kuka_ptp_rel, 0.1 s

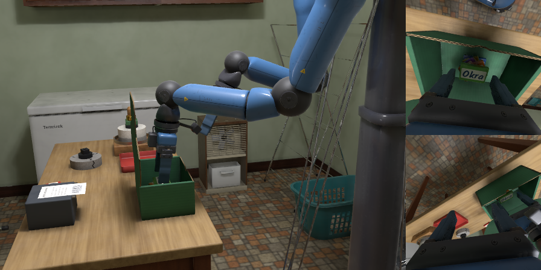R joints -25 -16 126 -5 -83 34, 402 -88 1018, 45 11 -89, 13 98 18, 80. L joints -21 15 80 -4 -88 31, 534 61 934, 14 2 -99, -17 99 0, 80. Torso joints 838. Base. Camera 457 1153 1351, -4 -96 -27, -100 4 -2

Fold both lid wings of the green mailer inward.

R: PTP_REL {A1 5.90, A2 1.10, A3 -0.76, A4 7.52, A5 1.84, A6 -9.48}
R: GRIP(39.9)
L: PTP_REL {A1 0.35, A2 -1.11, A3 3.69, A4 0.17, A5 -0.23, A6 -4.36}
L: GRIP(39.9)
